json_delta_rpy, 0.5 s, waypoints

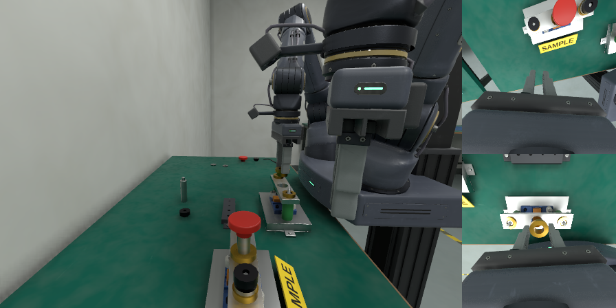R 281 111 140, 0 0 -100, 9 -100 0, 38. L 302 487 217, 0 0 -100, -35 -94 0, 15. Base. Camera 413 696 314, 2 -97 -23, -100 -2 1

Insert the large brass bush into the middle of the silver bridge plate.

{"right": {"position": {"x": -3.6, "y": 5.2, "z": -20.3}, "rotation": {"roll": 0.4, "pitch": -0.1, "yaw": 0.0}, "grip": 0.26}, "left": {"position": {"x": -0.2, "y": -0.3, "z": 0.3}, "rotation": {"roll": 0.1, "pitch": 0.0, "yaw": 0.0}}, "base": {"forward": 0.0, "left": 0.2, "turn_left": 0.0}}
